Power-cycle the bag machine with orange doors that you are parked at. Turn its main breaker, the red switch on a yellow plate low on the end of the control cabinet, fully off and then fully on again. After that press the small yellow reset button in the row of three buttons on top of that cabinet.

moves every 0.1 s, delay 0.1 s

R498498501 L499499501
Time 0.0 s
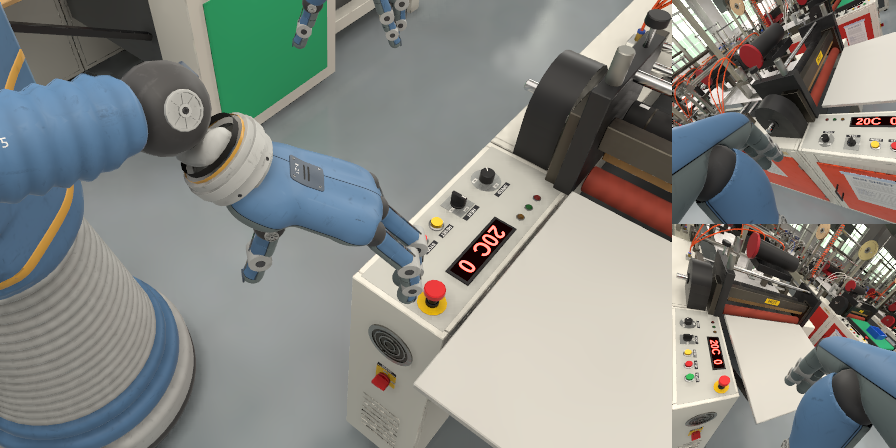C550 R496654365500600500600500508154t526483696i537667699m507668700r478668694e377563296 L504668512500600500400500492154t526517696i537333698m507332700r478331694e386531510

R498500501 L498501501
R499505501e506508503 L498506501e506512498
R499513501e506516503 L498514501e506520498
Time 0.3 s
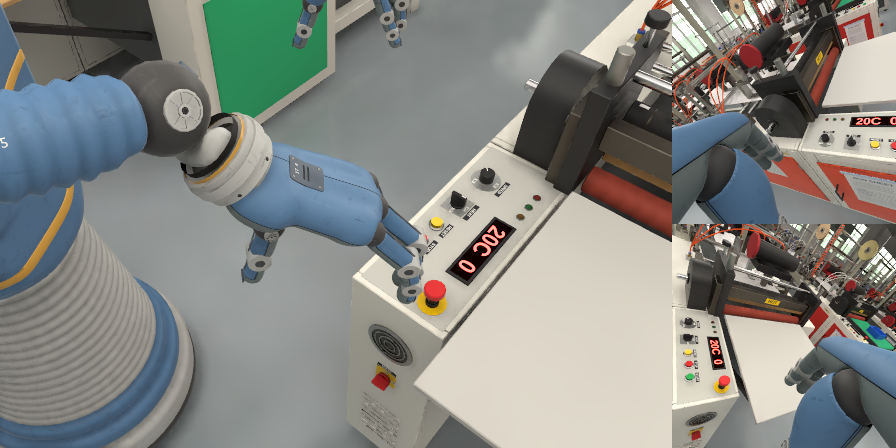C550 R496654365500600500600500508154t526483696i537667699m507668700r478668694e377563296 L504668512500600500400500492154t526517696i537333698m507332700r478331694e386531509

R499523501e506524503 L499523501e507529499
R499530501e506528503 L499530501e508533499
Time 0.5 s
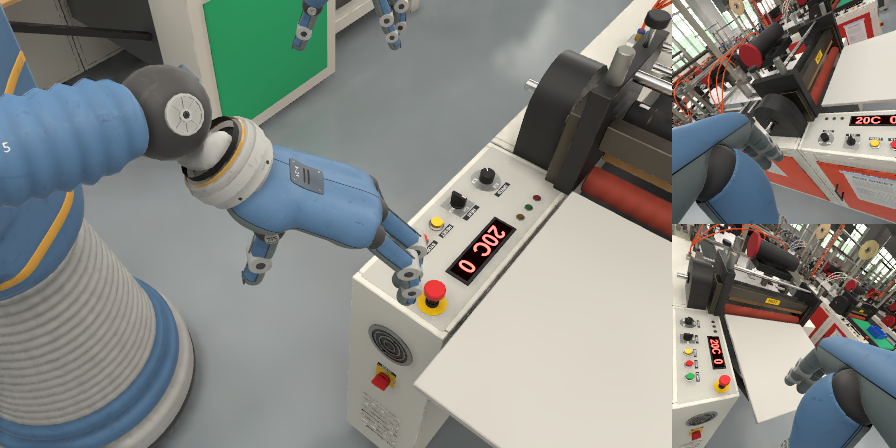C550 R496656365500600500600500508154t526483696i537667699m507668700r478668694e377565296 L504670512500600500400500492154t526517696i537333698m507332700r478331694e386533509

R499532501e506529502 L499532501e509535499
R498529501e506529502 L499530501e508534499
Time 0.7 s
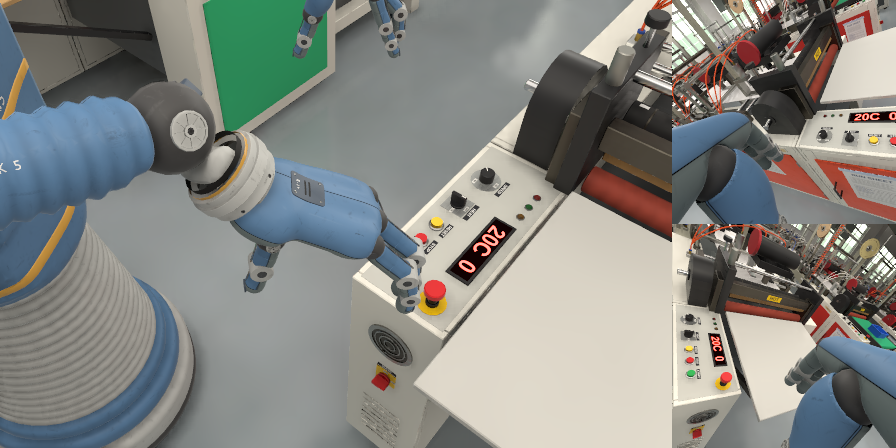C550 R496661365500600500600500508154t526483696i537667699m507668700r478668694e377570296 L504675512500600500400500492154t526517696i537333698m507332700r478331694e387538510

R498526501e505528502 L499526501e506532498
R498523501e505527502 L499524501e505531498
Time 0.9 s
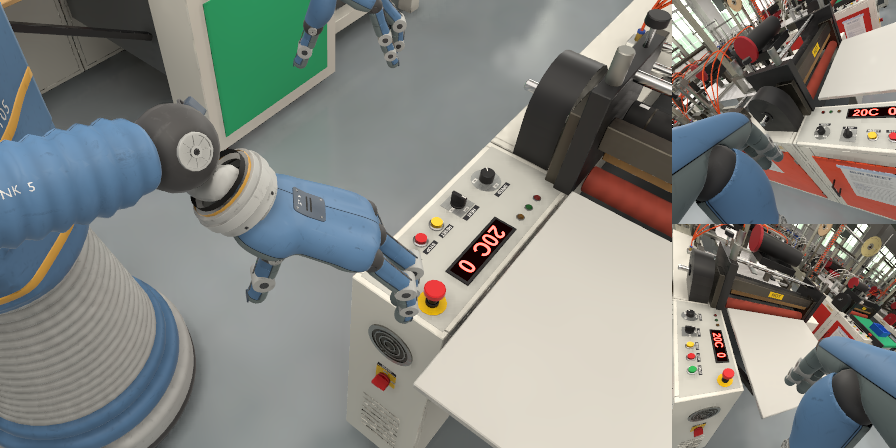C550 R496667365500600500600500509154t526483696i537667699m507668700r478668694e377574296 L504681512500600500400500492154t526517696i537333698m507332700r478331694e387543510

R498523501e505527503 L498523501e505531498
R499524501e506527503 L499525501e506532498
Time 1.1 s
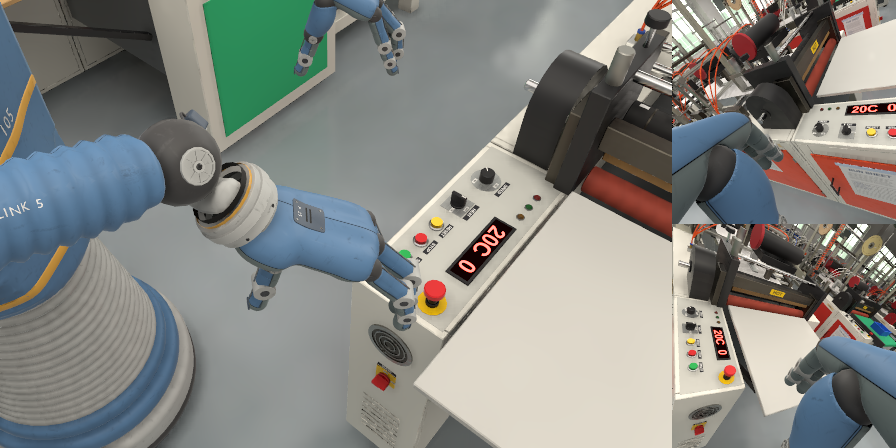C550 R496671365500600500600500508154t526483696i537667699m507668700r478668694e377579296 L504685512500600500400500492154t526517696i537333698m507332700r478331694e387547510

R499525501e506528503 L499525501e506532498
R499525501e506528502 L499525501e506532498
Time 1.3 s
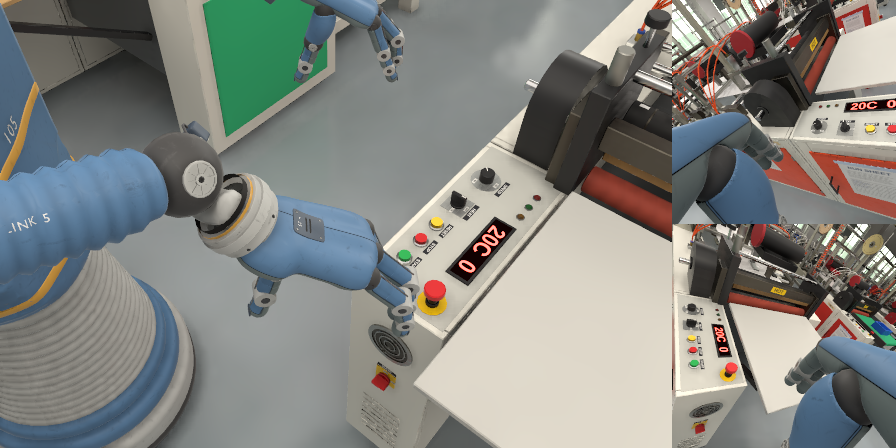C550 R496675365500600500600500508154t526483696i537667699m507668700r478668694e377583296 L504689512500600500400500491154t526517696i537333698m507332700r478331694e387552510

R499524501e505527502 L499525501e505531498
R498521500e504526502 L498522501e504530498
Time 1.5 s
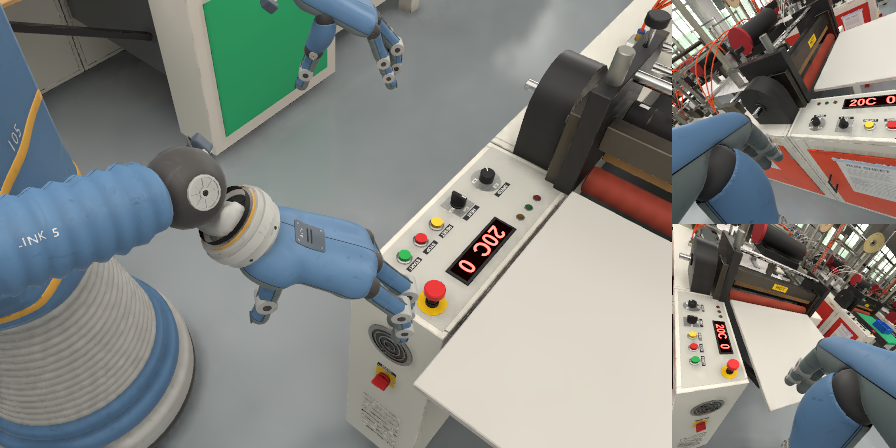C550 R496680365500600500600500508154t526483696i537667699m507668700r478668694e377588296 L504694512500600500400500492154t526517696i537333698m507332700r478331694e387556510

R498515501e503523502 L498516501e502526497
hold
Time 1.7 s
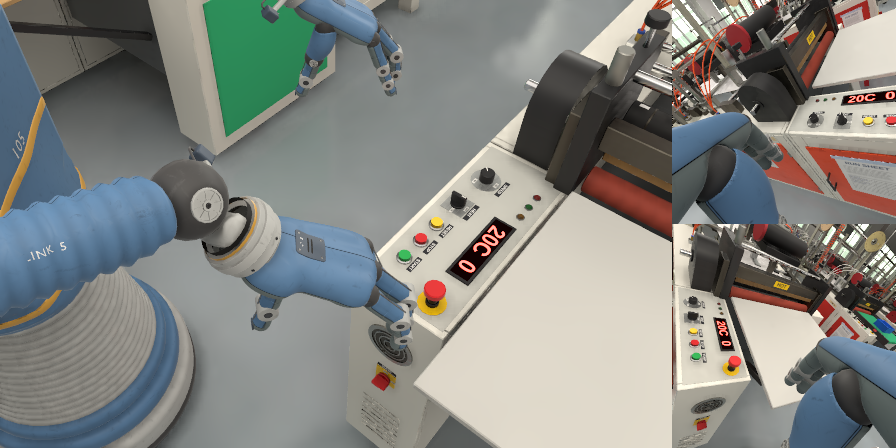C550 R496684365500600500600500508154t526483696i537667699m507668700r478668694e377592296 L504698512500600500400500492154t526517696i537333698m507332700r478331694e387561510

R499501501 L499501501
hold
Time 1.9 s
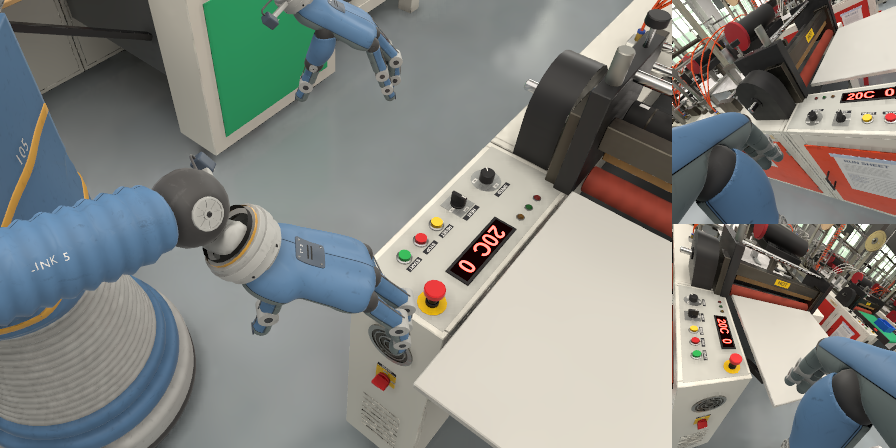C550 R496686365500600500600500508154t526483696i537667699m507668700r478668694e377596295 L504701512500600500400500492154t526517696i537333698m507332700r478331694e386564509

hold
hold
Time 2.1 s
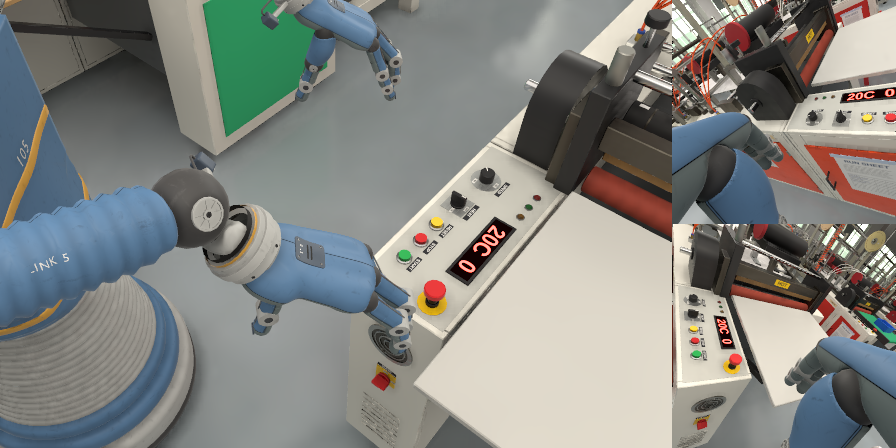C550 R496686365500600500600500508154t526483696i537667699m507668700r478668694e377596296 L504700512500600500400500492154t526517696i537333698m507332700r478331694e386564509

hold
R498501501502502500500t500501501i500499501m500498500r500498500
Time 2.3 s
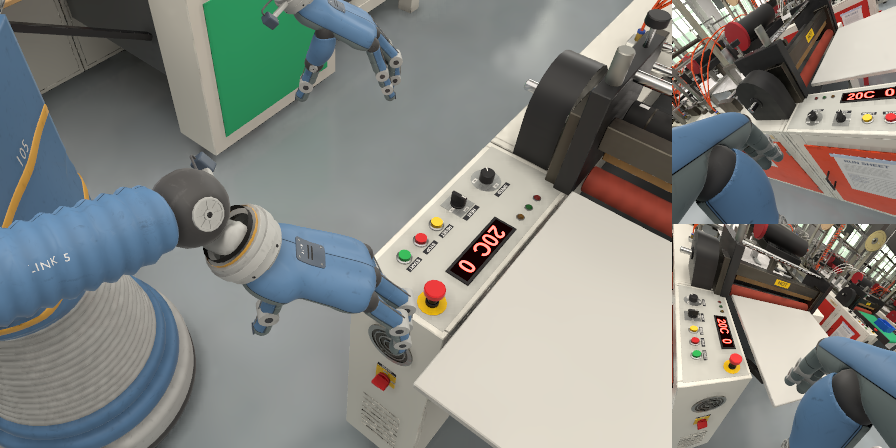C550 R496686365500600500600500508154t526483696i537667699m507668700r478668694e377596296 L504700512500600500400500492154t526517696i537333698m507332700r478331694e386564509

R497504502505505501500t500510502i500490501m500490500r500490500
R496509502509510502500t500512502i500489501m500488500r500488500
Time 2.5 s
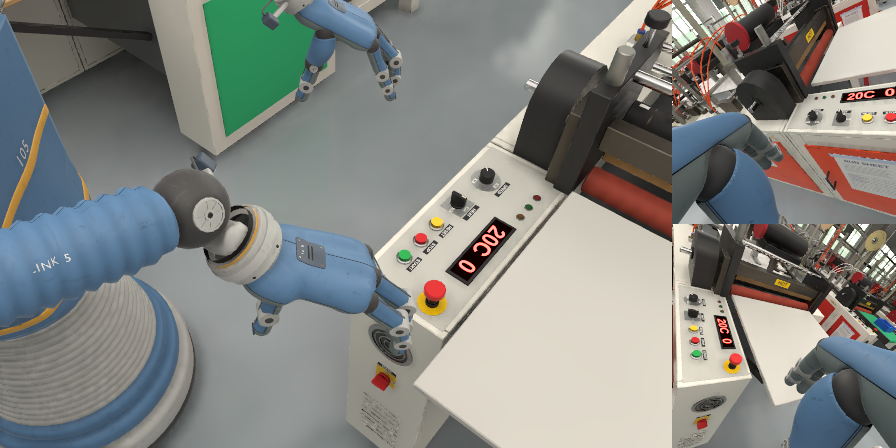C550 R496686365500600500600500508154t526483696i537667699m507667700r478668694e377596296 L504700512500600500400500492154t526517696i537333698m507332700r478331694e386564509

R496515502512513504500t500513501i500487500m500488500r500488500
R495522502515517505500i500489500m500488500r500488500
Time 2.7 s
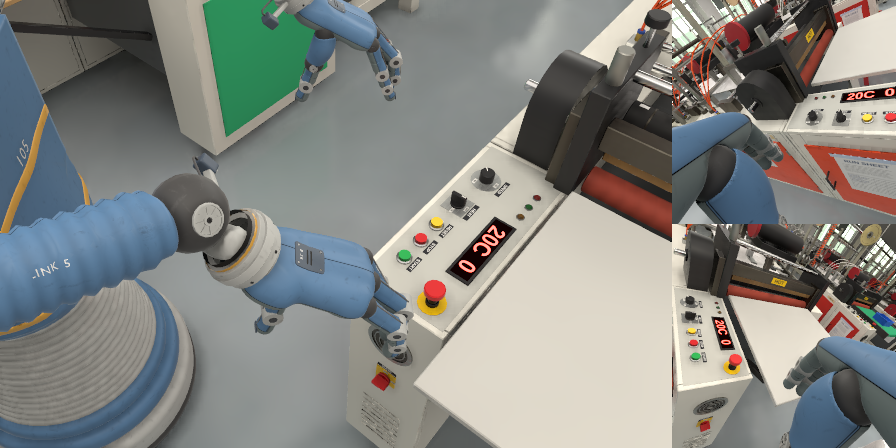C550 R495688365499600505600501504142t526490698i537657700m507659700r478659694e377597295 L504700512500600500400500492154t526517696i537333698m507332700r478331694e386564509

R495528503518520506500i500488500m500488500r500488500
R495533503520523506500i500488500m500488500r500488500e506521491
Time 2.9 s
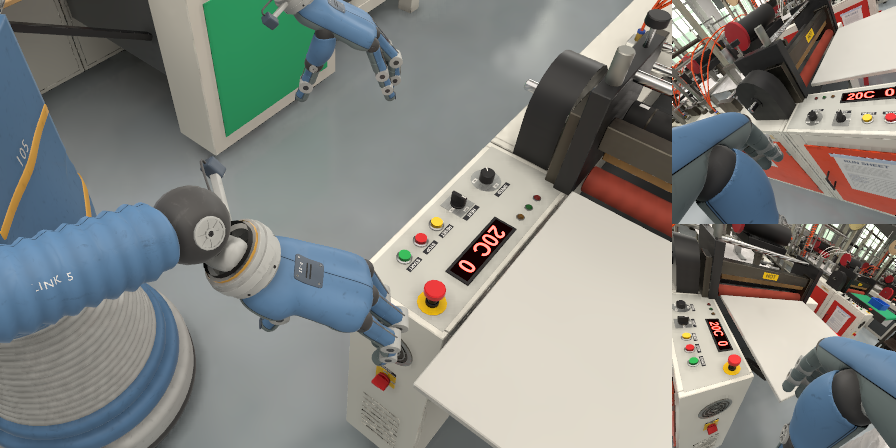C550 R495691366497599513600504495128t526497700i537650700m507652700r478652694e377599294 L504700512500600500400500492154t526517696i537333698m507332700r478331694e386564509

R496537503520524506500t500503498i500489500m500488500r500488500e507524490
R496541502520524507500t500509499i500488500m500488500r500488500
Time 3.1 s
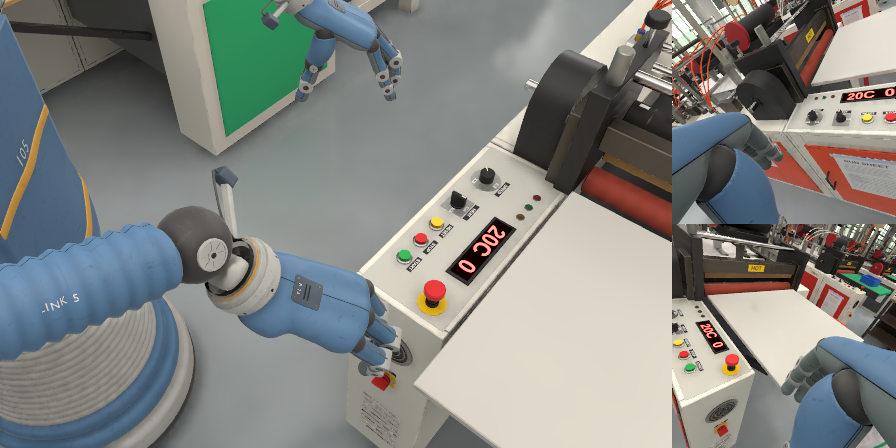C550 R494696367496597525598509483118t527499699i537642700m507644700r478644694e377602292 L504700512500600500400500492154t526517696i537333698m507332700r478331694e386564509

R497544502520524507500t500511500i500488500m500488500r500488500
R497547502520524507500t500512500i500488500m500488500r500488500
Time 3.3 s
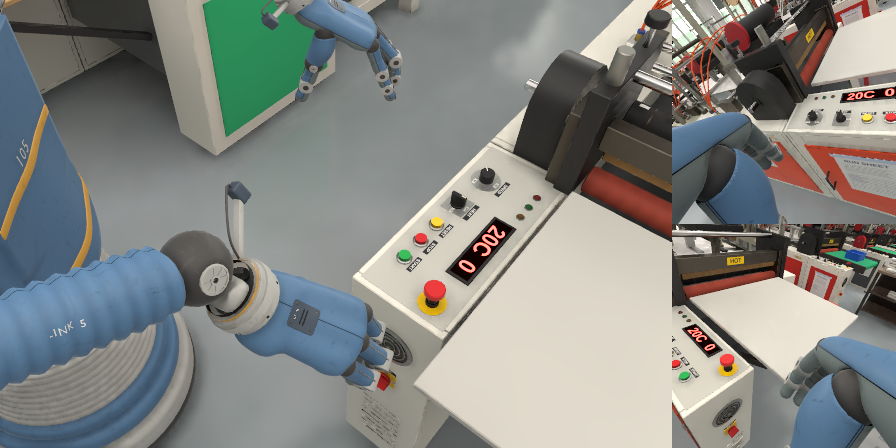C550 R494703368496593537594516470107t527503698i537635700m507636700r478636694e378606290 L504700512500600500400500492154t526517696i537333698m507332700r478331694e386564509

R498549502519524507500t500512500i500488500m500488500r500488500e513525495
R498552502519524508500t500511500i500488500m500488500r500488500e516526497
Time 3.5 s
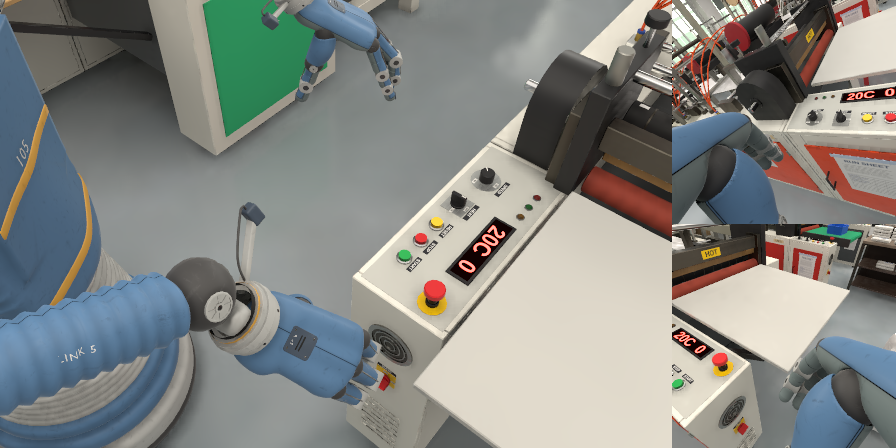C550 R494711369498588548588524460092t527510698i537627700m507628700r478628694e379610289 L504700512500600500400500492154t526517696i537333698m507332700r478331694e386564509

R499554502519524509500t500511500i500488500m500488500r500488500e518526499
R500557501519524509500t500511500i500488500m500488500r500488500e520526501
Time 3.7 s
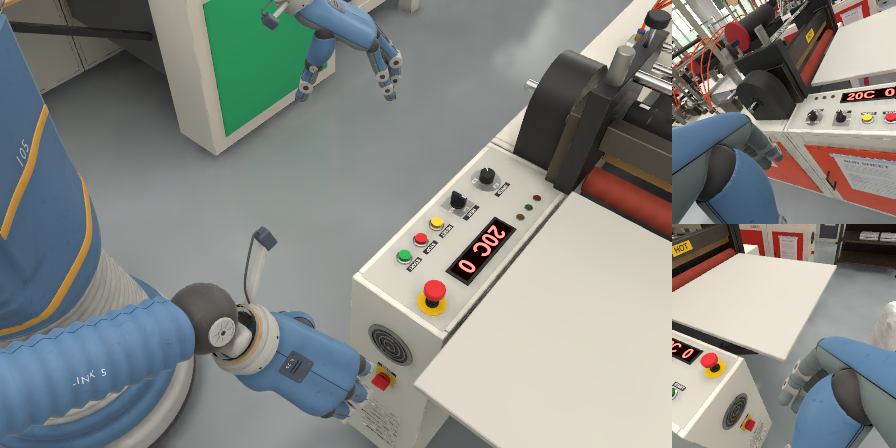C550 R494719370501582558581533451076t527518698i537619700m507620700r478621694e380614288 L504700512500600500400500492154t526517696i537333698m507332700r478331694e386564509

R501559502519523509500t500511500i500494500m500489500r500495500e523528503
R502561502519523509500t500511500i500495500m500495500r500495500e525528505
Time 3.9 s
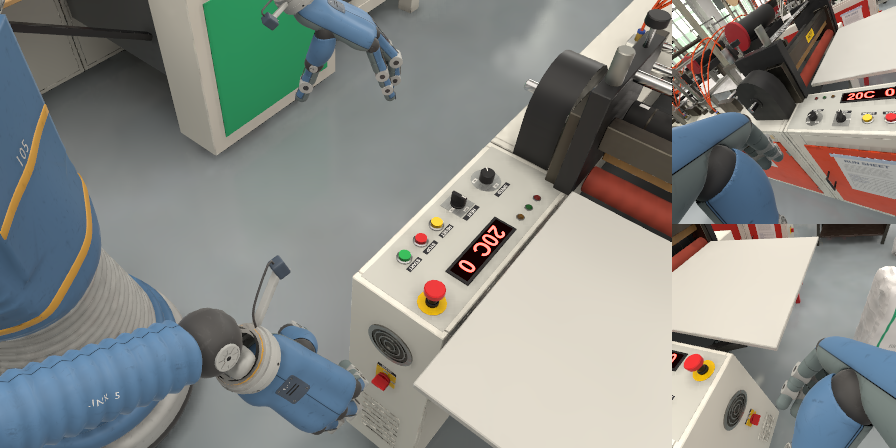C550 R494729371505575566571544445062t527525698i537611700m507613700r478613694e383618287 L504701512500600500400500492154t526517696i537333698m507332700r478331694e386564509

R503563502519523509500t500512500i500497500m500497500r500496500e529532508
R504565503519523510500t500512500e531534510
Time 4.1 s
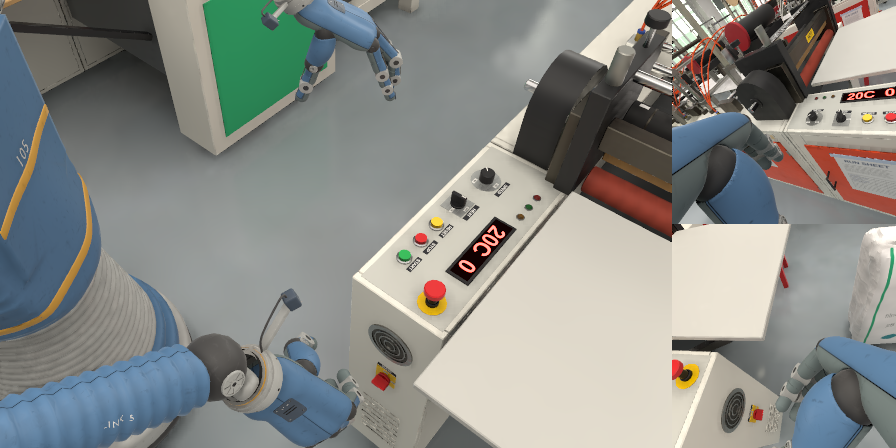C550 R495739372510567574561554442050t527531698i537608700m507607700r478610694e386623288 L504700512500600500400500492154t526517696i537333698m507332700r478331694e386564509

R506565503519523510500t500502500i500497500m500498500e532536512
R507566504519522510500t500507498i500495499m500497499e533540514
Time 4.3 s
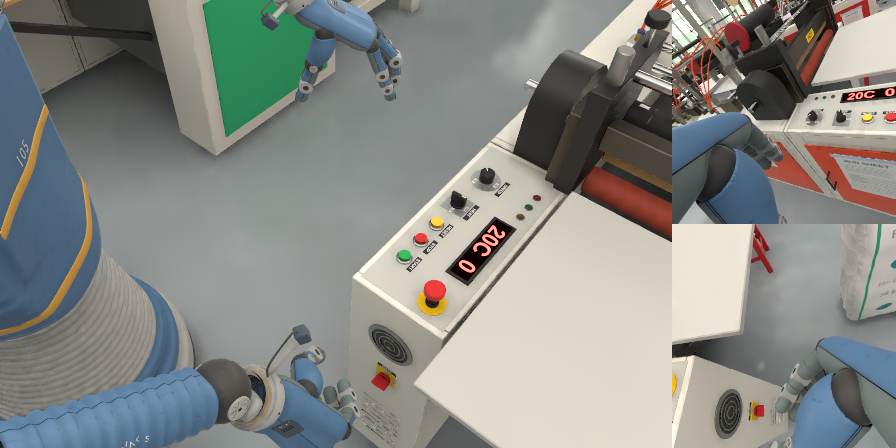C550 R496749373516559579550564442041t527539698i537606700m507606700r478607694e390629288 L504700512500600500400500491154t526517696i537333698m507332700r478331694e386564509

R507564504519521510500t500502500i500499500m500499500e532539516
R507557504517519509500t500507499i500498499m500499499e528540515
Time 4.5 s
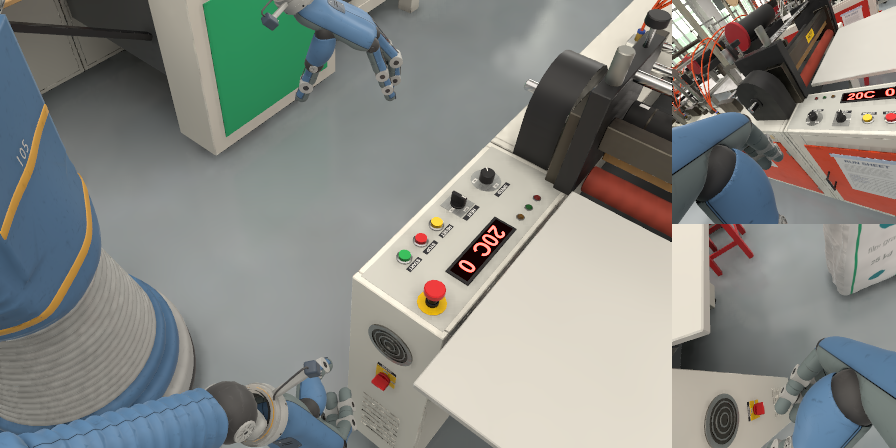C550 R498760374523550583539574445038t527540698i537604700m507605699r478606694e395635290 L504701512500600500400500491154t526517696i537333698m507332700r478331694e386564509

R507548504514516507500t500498500i500503500m500501500e520541511
R508541504512514506500t500500501m500502500e514544507
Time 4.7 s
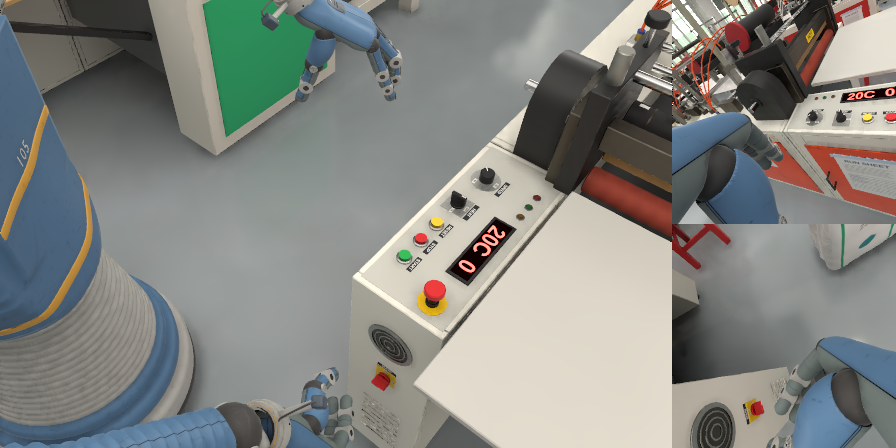C550 R499770375529542586528582451034t527544697i537603699m507604699r478606694e399642292 L504701512500600500400500492154t526517696i537333698m507332700r478331694e386564509

R507538504511512505500e507548505
R507536505511512505500e503550504
